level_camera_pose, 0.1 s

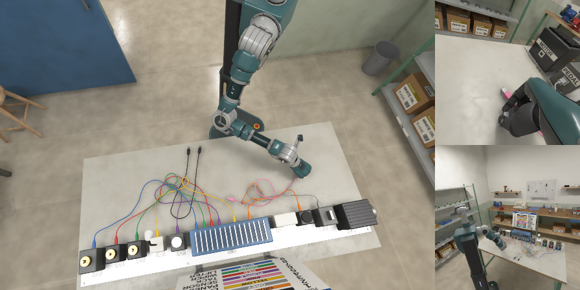R 430 1128 343, 11 98 18, 84 0 -54, 0, tips 16 34 124, 16 55 125, 6 44 72, -10 40 64, -21 39 58. Base. Camera 1142, 1 92 39, 100 -1 0
R607782336511598518584500446000t500500500i500500500m500500500r500500500l500500500 B500500500

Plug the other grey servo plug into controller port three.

R607782336512598518584500446000t501520492i503482492m500500497r500500497l501501497
